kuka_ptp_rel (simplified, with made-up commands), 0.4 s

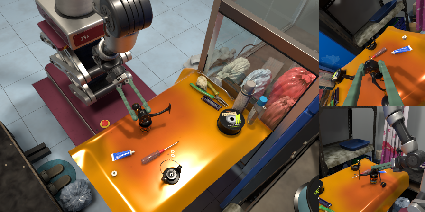R joints 6 78 0 141 -4 -99 26, 467 -28 112, 85 -2 -53, -27 -87 -41, 41. Torso joints 27. Camera 898 -342 909, -42 40 -82, 64 77 4

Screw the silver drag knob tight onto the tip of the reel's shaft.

PTP_REL {A1 -0.91, A2 0.87, A3 12.16, A4 -1.44, A5 22.44, A6 -1.06, A7 2.78}
GRIP(31.8)
